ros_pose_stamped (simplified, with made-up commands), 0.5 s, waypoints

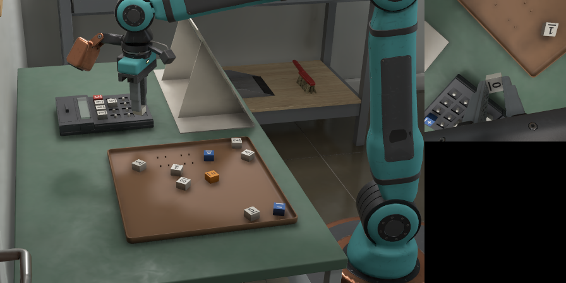R 665 -128 107, 0 0 -100, 51 86 0, 22. Base. Camera 821 1364 791, -19 -86 -46, -98 21 2
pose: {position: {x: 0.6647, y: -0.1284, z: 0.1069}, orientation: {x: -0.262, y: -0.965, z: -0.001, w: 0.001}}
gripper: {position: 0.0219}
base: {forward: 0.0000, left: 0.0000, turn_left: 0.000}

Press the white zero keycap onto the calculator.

pose: {position: {x: 0.6540, y: -0.1951, z: 0.1061}, orientation: {x: -0.556, y: -0.831, z: 0.001, w: 0.001}}
gripper: {position: 0.0000}
